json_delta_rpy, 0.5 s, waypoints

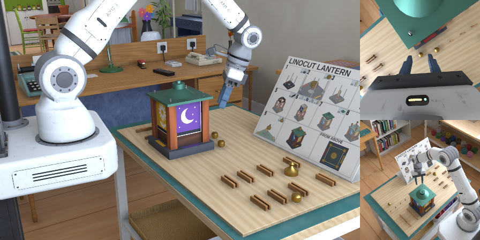R 552 68 982, -32 14 -94, 39 92 0, 41. Base. Camera -30 -1060 1368, 34 88 -33, 93 -37 -3

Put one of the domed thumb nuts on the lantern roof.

{"arm": {"position": {"x": 0.4, "y": -0.6, "z": -135.1}, "rotation": {"roll": -0.1, "pitch": -0.3, "yaw": -0.1}}}
